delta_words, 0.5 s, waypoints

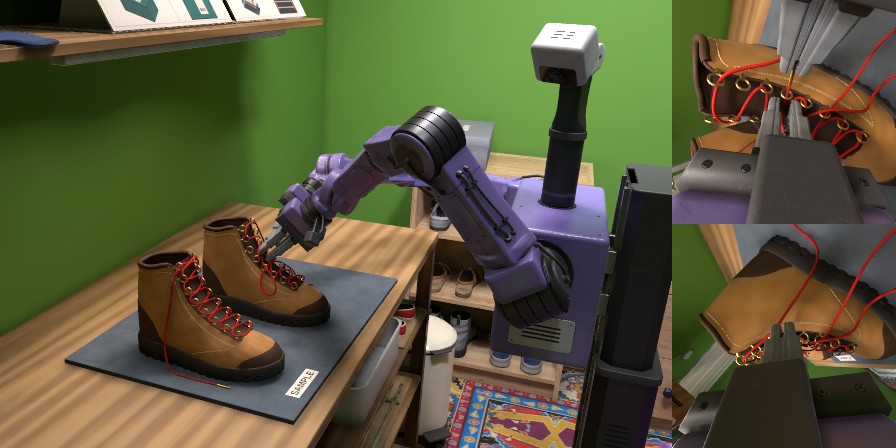R -116 522 1359, -60 60 -52, 71 70 -2, 3. L -122 528 1296, -71 69 15, 70 71 0, 12. Base. Camera 671, 1 34 94, 100 -4 0

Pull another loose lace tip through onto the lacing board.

R right 22 down 17 away 10 tipnear 6 cw 10 tipright 25 close 3 L left 9 up 16 near 23 tipnear 4 cw 10 tipleft 8 open 1 B500500500
